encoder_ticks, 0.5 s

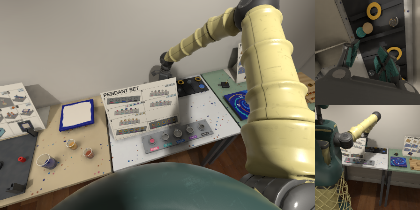R joints 109 28 29 84 -48 -43 -31, 820 -260 904, -4 12 -99, 84 -53 -10, 53. Torso joints 795. Base. Head -16 51. Camera 124 -27 1637, 60 -17 -78, -28 -96 0
3291,2365,2377,3009,1500,1563,1690,53,795,0,0,2048,1864,2629

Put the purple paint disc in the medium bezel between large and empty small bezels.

3246,2136,2319,2868,1471,1354,1795,58,795,0,0,2047,1864,2629
